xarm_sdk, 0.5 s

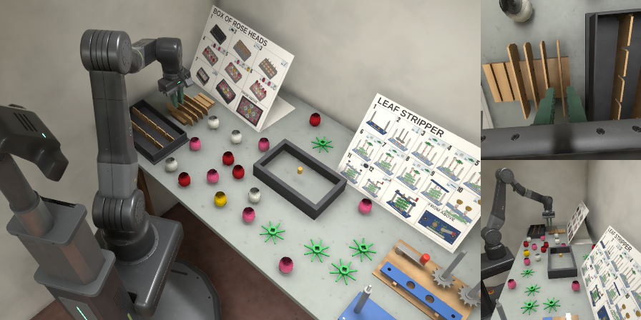R 558 7 82, 0 0 -100, -87 49 0, 16. Base. Camera -513 -497 1151, 62 16 -77, 25 -97 0
arm.set_servo_cartesian([558.1, 7.2, 82.0, -179.8, -0.2, -119.6])
arm.set_gripper_position(122)
base.move(0.0, 0.0, 0.0)

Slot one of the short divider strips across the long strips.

arm.set_servo_cartesian([557.9, 7.0, 57.8, -179.8, -0.2, -119.6])
